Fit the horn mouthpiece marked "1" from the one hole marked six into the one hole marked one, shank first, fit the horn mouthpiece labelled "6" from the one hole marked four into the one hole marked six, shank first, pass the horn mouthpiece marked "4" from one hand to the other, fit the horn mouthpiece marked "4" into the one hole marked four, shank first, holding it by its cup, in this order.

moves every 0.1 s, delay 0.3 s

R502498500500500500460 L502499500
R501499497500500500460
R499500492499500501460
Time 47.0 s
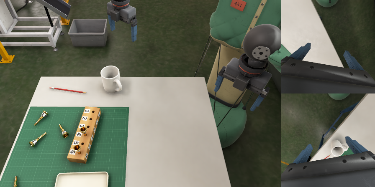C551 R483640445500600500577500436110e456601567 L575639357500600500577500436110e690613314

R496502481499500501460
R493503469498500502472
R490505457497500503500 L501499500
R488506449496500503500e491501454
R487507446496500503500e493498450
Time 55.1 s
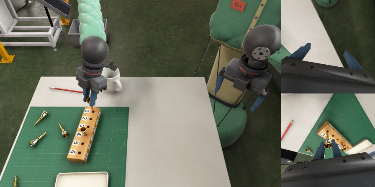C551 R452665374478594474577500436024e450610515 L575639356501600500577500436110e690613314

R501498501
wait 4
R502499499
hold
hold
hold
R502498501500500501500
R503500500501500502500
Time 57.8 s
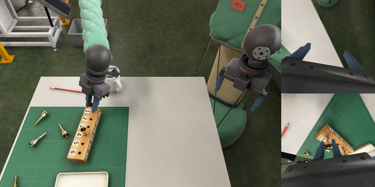C551 R453673373476594475577503436024e450613513 L575639356501600500577500436110e690613314

R501499501500500500518
hold
hold
hold
R501496501
R501492501
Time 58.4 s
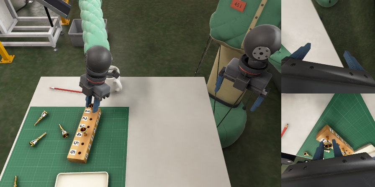C551 R453674373476594475577503436042e450614513 L575639356501600500577500436110e690613314

R501488500
R501483500e501494492
R501482499e501494492
R500484495e501494490
R500489489
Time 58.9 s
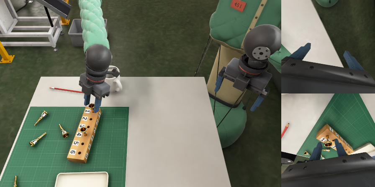C551 R453671373476594475577503436042e450612513 L575639356501600500577500436110e690613314

R499492480500500499500
R500494471
R499496465499500499500
R500495464
R499495468
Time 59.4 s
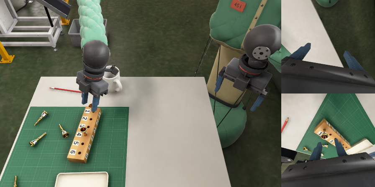C551 R452665367477594475577502436042e451609505 L575639356501600500577500436110e690613314

R500495475499500500500
R500497484
R500497491
R499498497
hold
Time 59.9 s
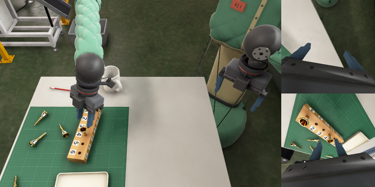C551 R451664350478594474577500436042e454609491 L575639356501600500577500436110e690613314

hold
R501499501
hold
hold
hold
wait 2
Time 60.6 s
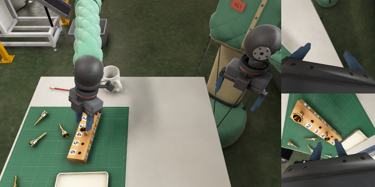C551 R451664348478594474577500436042e455609490 L575639356501600500577500436110e690613314

R500498502
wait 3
R499502500
R498506500500500499492
R496512499
R496516498
R497517498
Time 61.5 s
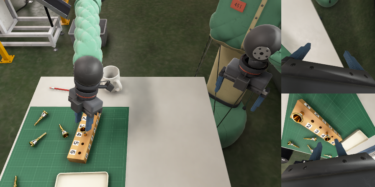C551 R451665349478594474577500436042e455610490 L575639356501600500577500436110e690613314

R498514499
R499510500
R500506500
hold
hold
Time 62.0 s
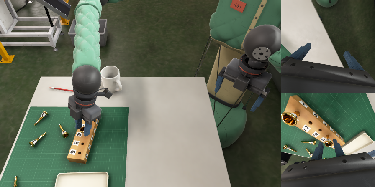C551 R449673347479594474577500436034e455614489 L575639356501600500577500436110e690613314

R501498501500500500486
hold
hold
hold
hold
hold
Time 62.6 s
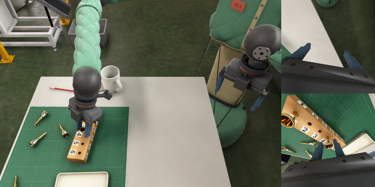C551 R449674347479594474577500436024e455614489 L575639356501600500577500436110e690613314

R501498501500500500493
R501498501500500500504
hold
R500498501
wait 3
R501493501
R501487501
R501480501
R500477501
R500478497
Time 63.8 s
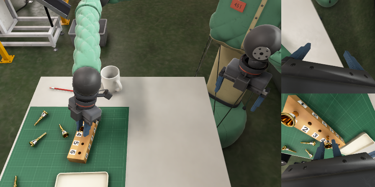C551 R449672347479594474577500436024e455613489 L575639356501600500577500436110e690613314

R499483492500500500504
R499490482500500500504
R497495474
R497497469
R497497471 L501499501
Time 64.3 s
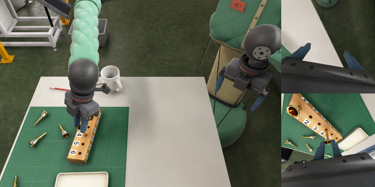C551 R448663343479594474577500436024e456610485 L575639356501600500577500436110e690613314

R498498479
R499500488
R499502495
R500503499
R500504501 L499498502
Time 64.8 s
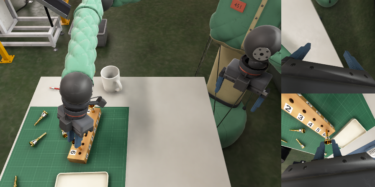C551 R446663330479594474577500436024e461610473 L576639356501600500577500436110e690613314

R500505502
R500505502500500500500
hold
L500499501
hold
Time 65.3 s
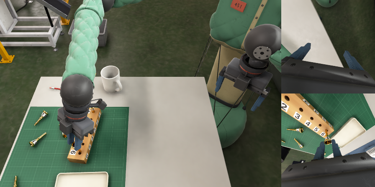C551 R447664330478594473577499436024e461610472 L576639356500600500577500436110e690613314

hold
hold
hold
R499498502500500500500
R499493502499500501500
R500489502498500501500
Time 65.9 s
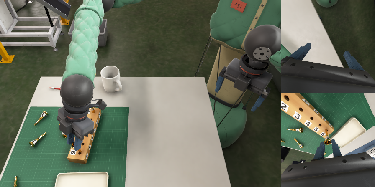C551 R447664330478594473577499436024e461610472 L576639356500600500577500436110e690613314

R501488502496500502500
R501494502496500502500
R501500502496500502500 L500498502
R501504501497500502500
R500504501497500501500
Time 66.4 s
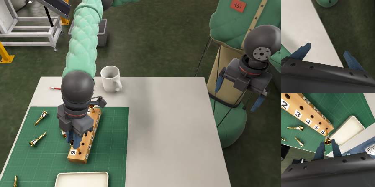C551 R446661330476592469577499436024e460609474 L576639356500600500577500436110e690613314

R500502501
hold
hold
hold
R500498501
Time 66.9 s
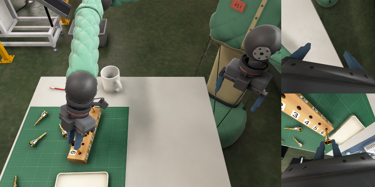C551 R447663330475591466577498436024e460611476 L575639356501600500577500436110e690613314

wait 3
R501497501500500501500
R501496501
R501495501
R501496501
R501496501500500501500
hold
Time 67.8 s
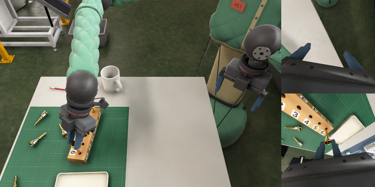C551 R447662330474590466577498436024e460610476 L575639356501600500577500436110e690613314

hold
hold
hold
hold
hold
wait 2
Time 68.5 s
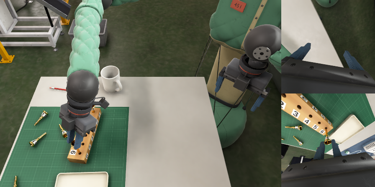C551 R447662329473590466577499436024e460610476 L575639356501600500577500436110e690613314

R500499501
R501501501501500500500
R501503501
R500504501
R500504502
R500504502
R500504502
R500504501
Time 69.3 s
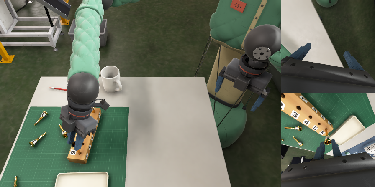C551 R447664329473591467577500436024e460611475 L575639356501600500577500436110e690613314

R500504501
R500504501
R500504502
R501504502
R501504501
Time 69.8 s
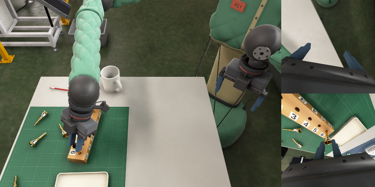C551 R447667329473591467577500436024e460612475 L575639356501600500577500436110e690613314

R501505501
R500504501
R500502501
hold
hold
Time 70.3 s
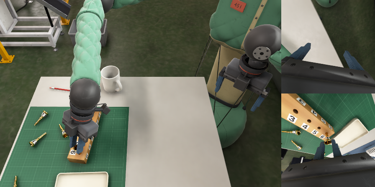C551 R447670329473591467577500436024e460613475 L575639356501600500577500436110e690613314

R500499502500500499518
hold
R500499502500500500500
hold
R501495501 L497498501500500501460
R500488501 L492498501500500501460
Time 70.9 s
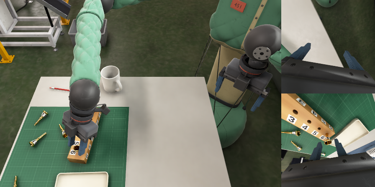C551 R447670329474591467577499436042e460614475 L575639356501600500577500436110e690613314

R500484502500501500500 L481497501499500502460
R498482503500503499500 L468496501499500503460
R497487505500506498500 L456495500499500505471
R494492508500510497500 L448495499499500506500e458502499
R492497510500514496481 L443494500499500507500e452501501
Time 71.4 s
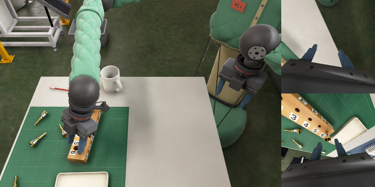C551 R447665330473591468576499435042e460611475 L568638356498600500577502436052e683613314

R491498512500517496500 L442494500499500507500e453502502
R491499513500519495500e503503494 L443495500499500507500e453504504
R491497513500519495500 L442493499498499507500e452501506
R492497513500519495500 L442492499498499508500
R493500513501519495500 L443494499499500508500
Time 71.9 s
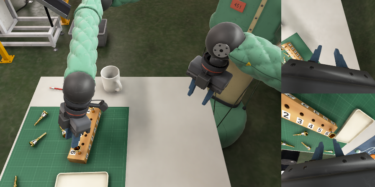C551 R443664334472593475557495418023e460610476 L539636356487599499576509436042e661613315

R492500512501519495500 L443495499499500508500
R492498511501519495500 L442494498498500507500
R492498512500519495500 L444493498498500507500
R493498512500519495500 L444493499499500508500e457499514
R493498512501519495500 L444493499499500508500
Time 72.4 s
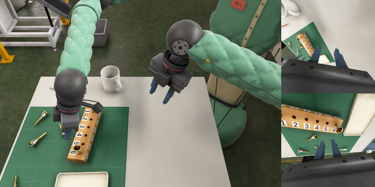C551 R438664341474595485525491403023e459609477 L509634355476597497575517436042e638613320

R493498512501519495500 L443493498498500508500
R493497511501518495500 L448492498498500507500
R493499512500519495500 L452493499499499507500
R493498511500519495500 L463494499499499506500
R494498512501519495500 L476496499499500504500
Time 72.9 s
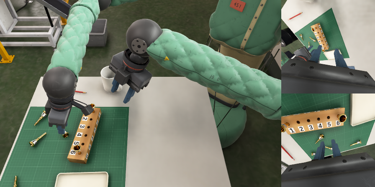C551 R433664347480598494490491401023e459610478 L479631355465593495572524435042e618611328

R494498511501519495500 L488496499
R493498512501519495500 L496497499
R493500511500518495500
R493502511500519495500
R493509512501519495500
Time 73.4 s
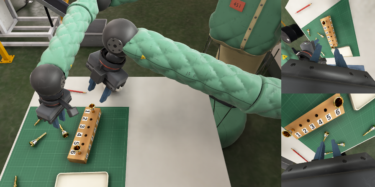C551 R429664353488599500456495410023e459612479 L467630355460591495571528436042e609611333

R494515511501519495500
R494521510501518496500
R495523509500516496500
R497521507500512497500
R498513505500508498500
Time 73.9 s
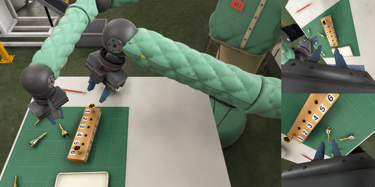C551 R425671358497600503429500430023e458616481 L467630355460591494571528435042e609611333

R500506503500505499500
R501501501
hold
hold
hold
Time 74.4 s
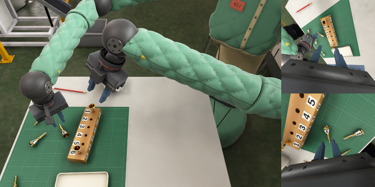C551 R423678361501600503420503441023e458620482 L467630355460591494571528435042e610611332

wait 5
R502498500 L503496501
R503498499
hold
hold
hold
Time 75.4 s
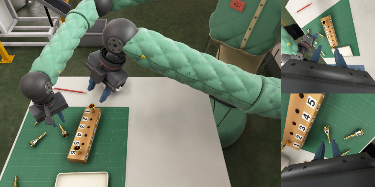C551 R424678360501600503420503441023e458620482 L467629355460591494571528435042e610611332

R501502500
R501507500 L502498500
R501514500
R501518500
R502517500
R502511500
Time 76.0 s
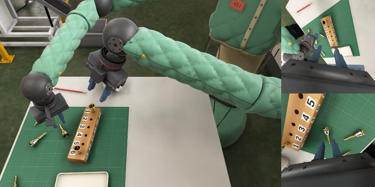C551 R424681360501600503420503441023e458621481 L467629355460591494571528435042e610611332

R501505500
R501502501
hold
R501498501500500501484
hold
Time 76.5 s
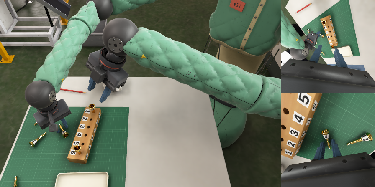C551 R424688360501600503420503441023e459624481 L467629355460591494571528435042e610611332

hold
hold
R502498500500500500497
R502498500500500500497
R502498500500500500497
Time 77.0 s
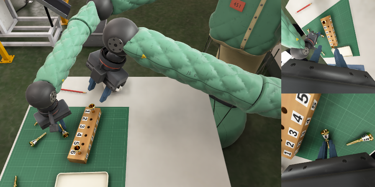C551 R424688360501600503420503440008e459624481 L467629355460591494571528435042e610611332

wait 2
R501495501
R502492501
R504489500498500499500
R507487500497500497500
R513484500494500494500
R519482499490499491500
R523480500487499488500
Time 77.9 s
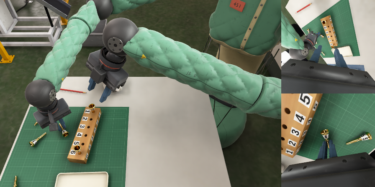C551 R424686360502600502420503440008e458624482 L467629355460591494571528435042e610611332

R525478500486499487500
R526476499485499486500
R527475499485499486500
R527475499485499486500
R528475499485499486500
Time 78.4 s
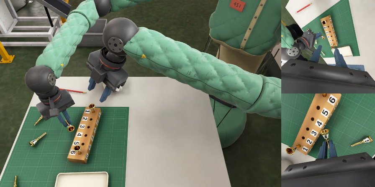C551 R434676359519597483421505439008e455627494 L467629355460591494571528435042e610611332

R527476499485499486500
R527474500485499486500
R527474500485499485500
R526474500485499486500
R526474500485499486500
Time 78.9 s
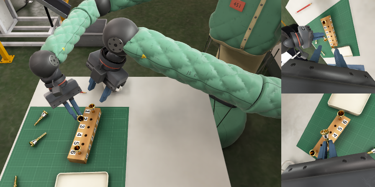C551 R448664358541581459424506436008e454635505 L467629355460591494571528435042e610611332

R526474501485499486500
R524476501486499487500
R520479501488499489500
R515484500491499492500
R510490500495500495500
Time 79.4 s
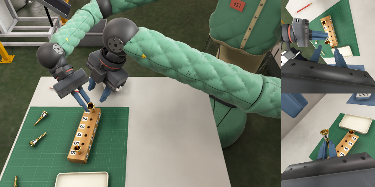C551 R460651358559556441426507433008e455645513 L467629355460591494571528435042e610611332

R505494500498500498500
R503497500499500499500
R502498500
hold
hold
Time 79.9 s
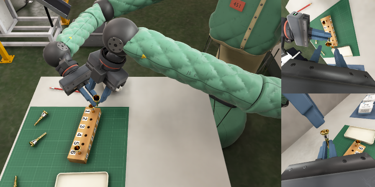C551 R465646358564543436427506432008e456649515 L467629355460591494571528435042e610611332

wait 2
L500503501
L498508501500500500492e494505504
Re501500493 L496514501
L496516502501500500500
L496518503
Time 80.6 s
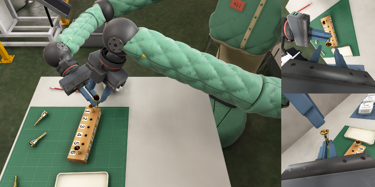C551 R465646358564542436427506432008e456649515 L467631355460591495571528435042e609611333

L497515503
L499510503
L500506502
hold
hold
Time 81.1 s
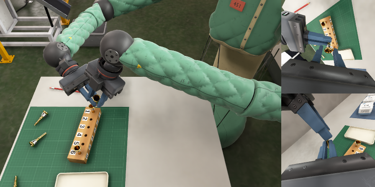C551 R465646358564542436427506432008e456648515 L464640356460592495571528436034e608615334

L502498500500500500486
hold
hold
L501498500500500500493
hold
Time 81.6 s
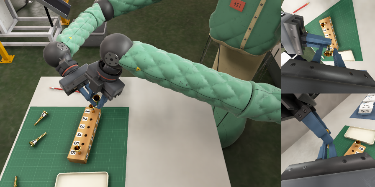C551 R465646358564542436427506432008e456648515 L464641356460592495571528436025e608616334

hold
hold
R502498501500500500514
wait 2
L502498501
R498496504
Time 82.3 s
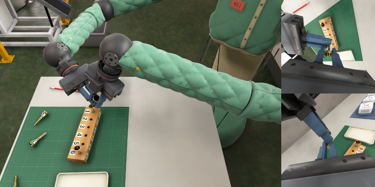C551 R465646358564542436427507432022e456648515 L464641356460592495571528436024e608616334

R491491510
R483485520 L500500500499500500500
R477478531 L498503498498500499500
R475474538 L494510495496500498500
R475472541 L489519491494499497500
R477473540 L484527488491499495500
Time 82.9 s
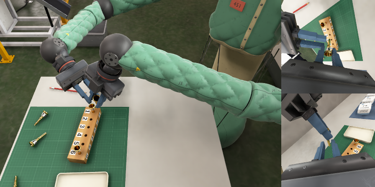C551 R460643364564542436427507432022e455646522 L464641356460592495571527435024e607616334

R477472540 L480532486490499494500
R479475537 L479533485489500493500e465502525
R484479529e498490512 L482532486490500494500e467503525
R491487518 L486526489491499496500
R498492508500499501500 L492520492494499497500
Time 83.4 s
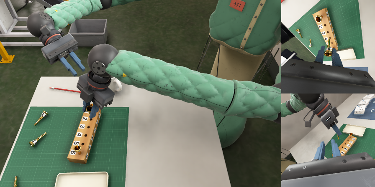C551 R447629385564542436427507432022e453639537 L455654351468593482574513434024e597617341

L497513496
L499506499
L501502500
hold
hold
